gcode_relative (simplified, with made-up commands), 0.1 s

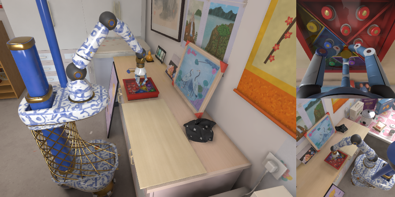R 476 166 68, -1 2 -100, 49 87 1, 17, tips 0 -15 147, 14 9 146, -15 10 147. Base. Camera 223 -967 723, 23 79 -56, 97 -25 4

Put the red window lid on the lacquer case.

G91 G1 X0.1 Y0.1 Z-1.3 A-0.2 B-0.4 C0.0 S1.8
